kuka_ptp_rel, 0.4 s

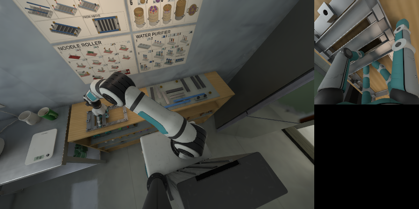R joints -46 56 78 8 42 129, 491 485 824, -3 11 -99, 2 -99 -11, 29, tips 0 -24 147, 100 -32 140, 13 18 146, -14 17 146, -90 -31 144. Torso joints 701. Base. Camera 7 170 1631, 49 -15 -86, -30 -96 0

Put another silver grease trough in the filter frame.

PTP_REL {A1 -0.93, A2 0.11, A3 0.15, A4 -2.01, A5 -0.66, A6 3.38}
GRIP(15.1)
SET_thumb({thumb_x 0.0, thumb_y -12.8, thumb_z 5.5})
SET_middle({middle_x 0.0, middle_y 8.3, middle_z 3.3})
SET_ring({ring_x -0.2, ring_y 6.4, ring_z 2.6})
SET_little({little_x -0.1, little_y -2.0, little_z -1.3})
